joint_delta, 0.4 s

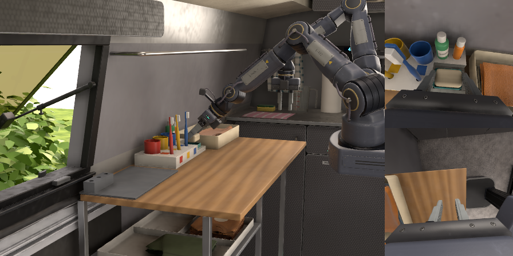R joints 28 16 26 113 -33 56 -74, 392 -284 982, 0 0 -100, -100 0 0, 30. L joints -46 73 -46 79 18 5 18, 683 19 901, 71 2 -71, 4 -100 0, 66. Torso joints 539. Base. Camera 9 1850 1239, 34 -93 -16, -94 -35 0

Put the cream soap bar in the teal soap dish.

L515523504477503496503497 B500500500
